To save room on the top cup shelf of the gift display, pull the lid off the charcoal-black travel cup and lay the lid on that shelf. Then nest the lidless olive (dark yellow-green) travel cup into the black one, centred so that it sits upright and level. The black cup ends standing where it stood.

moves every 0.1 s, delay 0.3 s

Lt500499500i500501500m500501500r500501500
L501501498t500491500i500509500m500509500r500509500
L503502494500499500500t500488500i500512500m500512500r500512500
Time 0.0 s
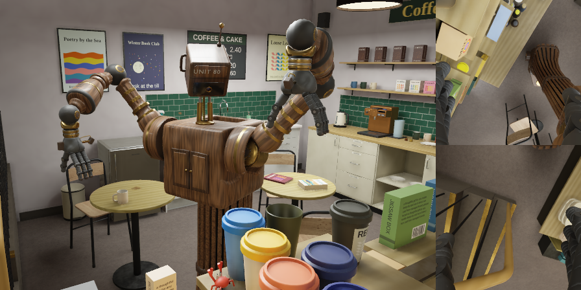C513 R359608580500600500583500444126t500425645i523574647m500574647r477574647e384513654 L555540475500600500417500556126t500576645i523426647m500426647r477426647e590516546

L506505486499496501500t500489500i500511500m500511500r500511500
L509509477498493501500t500496501i500499500m500499500r500499500
L513513469497491501500t500490502i500504501m500504501r500504501
L516516462496489501500t500500499i500503500m500503500r500503500
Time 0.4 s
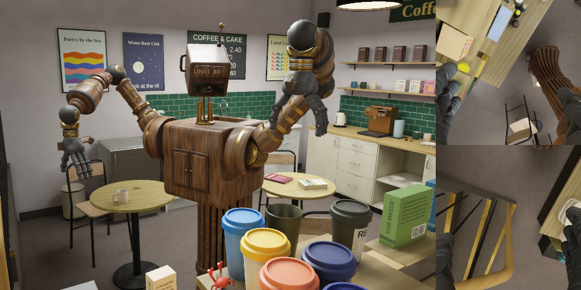C513 R359608580500600500583500444126t500425645i523574647m500574647r477574647e384513654 L556541473500600500417500555113t500567645i523436647m500436647r477436647e590516545

L517518459495488501500t500499499i500503500m500503500r500503500
L517518459496489501500t500501498i500498499m500498499r500498499
L517518460496490501500t500491501i500504500m500504500r500504500
L516518460496491501500t500499499i500501499m500501499r500501499
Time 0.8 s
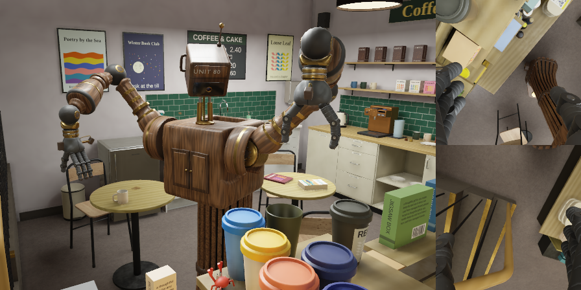C513 R359608580500600500583500444126t500425645i523574647m500574647r477574647e384513654 L561546461498600496410500544104t500561647i523439647m500439647r477439647e590520537

L516518460497491501500t500493501i500504500m500504500r500504500
L517519460497491501500t500503499i500499500m500499500r500499500
L515518463497492500500
L512515469497493500500
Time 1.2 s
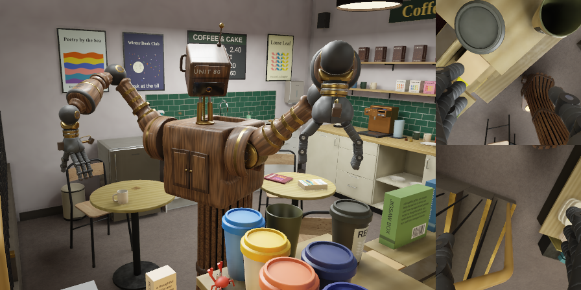C513 R359608580500600500583500444126t500425645i523574647m500574647r477574647e384513654 L569555440497599490404500528099t500558646i523441647m500441647r477441647e588524527

L509511477497495500500
L506507486498497500500
L503503494
hold
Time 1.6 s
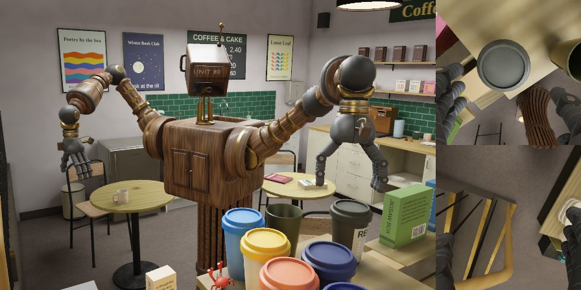C513 R359608580500600500583500444126t500425645i523574647m500574647r477574647e384513654 L575563425498599486401500516102t500561645i523440647m500440647r477440647e581527516

hold
hold
hold
L500504500
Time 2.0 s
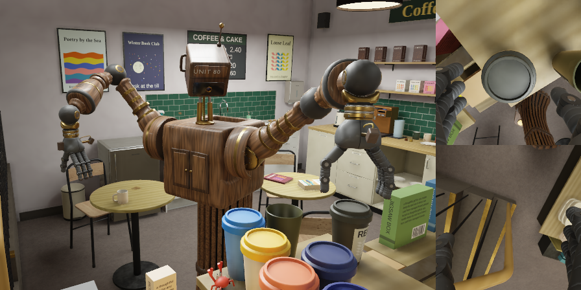C513 R359608580500600500583500444126t500425645i523574647m500574647r477574647e384513654 L576564422498599485401500514103t500561645i523440647m500440647r477440647e579529513

L499510500
L500517500
L500521500
L501518500
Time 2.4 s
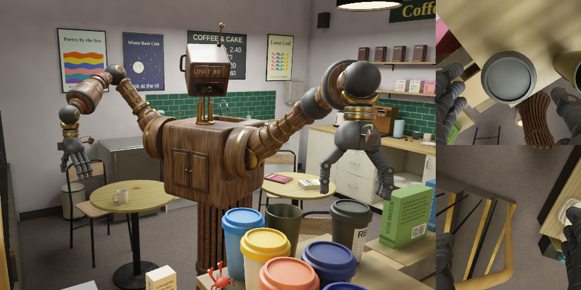C513 R359608580500600500583500444126t500425645i523574647m500574647r477574647e384513654 L576566422498599485401500515103t500561645i523440647m500440647r477440647e579529514

L500512500
L500506500
hold
hold
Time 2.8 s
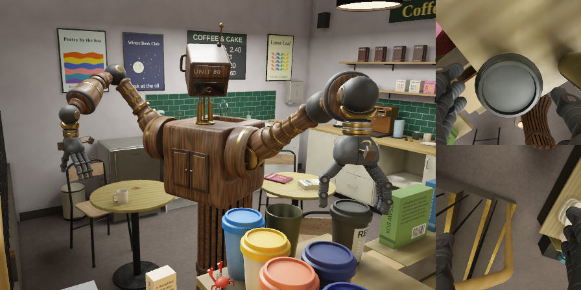C513 R359608580500600500583500444126t500425645i523574647m500574647r477574647e384513654 L576574422498599485401500514103t500561645i523440647m500440647r477440647e584532514

Lt500494500i500504500m500504500r500504500
hold
Li500504500m500504500r500504500
L500500500i500504500m500504500r500504500
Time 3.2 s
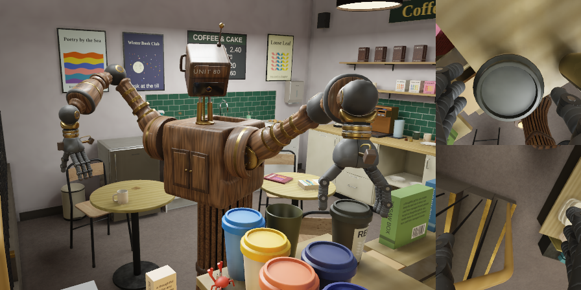C513 R359608580500600500583500444126t500425645i523574647m500574647r477574647e384513654 L576574422498599485401500514103t500561645i523440647m500440647r477440647e585533514

Li500504500m500504500r500504500
Lt500499500i500504500m500504500r500504500
Lt500498500i500505500m500505500r500505500
Lt500497500i500505500m500505500r500505500
Lt500496500i500505500m500505500r500505500
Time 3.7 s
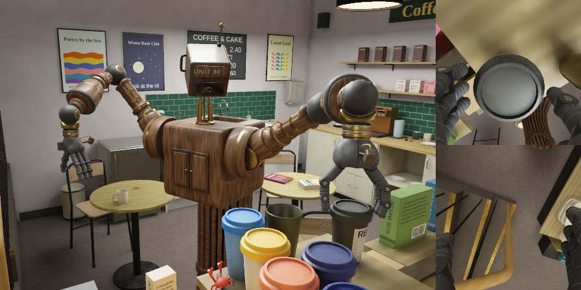C513 R359608580500600500583500444126t500425645i523574647m500574647r477574647e384513654 L576575422498599485401500514093t500556645i523445647m500445647r477445647e585533514

Lt500496500i500505500m500505500r500505500
Lt500496500i500505500m500500499r500505500
Lt500501500i500505500m500499500r500505500
Li500505500r500505500
Li500505500r500505500
Li500505500m500501500r500499500
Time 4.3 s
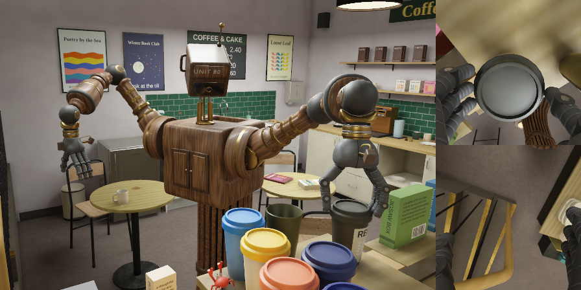C513 R359608580500600500583500444126t500425645i523574647m500574647r477574647e384513654 L576575422498599485401500515084t500553645i523453647m500451647r477453647e584533514

Lt500492500i500501500m500503500r500501500
Lt500481500i500505500m500508501r500506500
Lt500472498i500510499m500512500r500512499
Lt500472497i500514498m500513499r500514498
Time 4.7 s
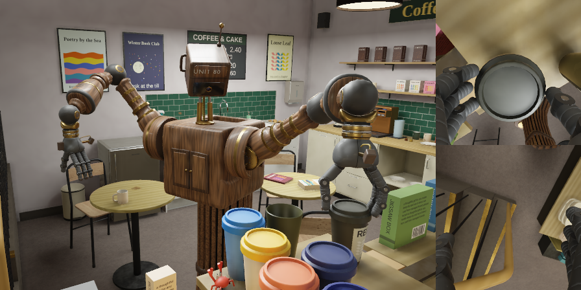C513 R359608580500600500583500444126t500425645i523574647m500574647r477574647e384513654 L576574422498599485401500515087t500555645i523458647m500450647r477457647e584533514

Lt500473497i500516498m500515499r500516498
Lt500473497
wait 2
L500494500
L500489500
L500486501
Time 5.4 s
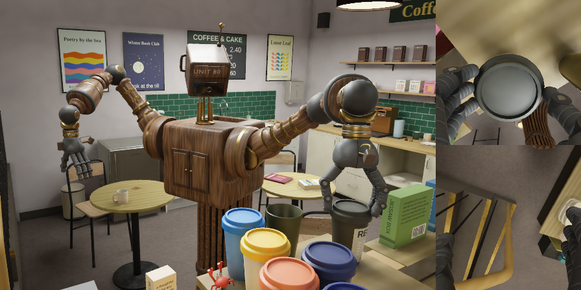C513 R359608580500600500583500444126t500425645i523574647m500574647r477574647e384513654 L576575422498599485401500515081t500550645i523458647m500452647r477457647e585533514

L500487501
L500492501
hold
hold
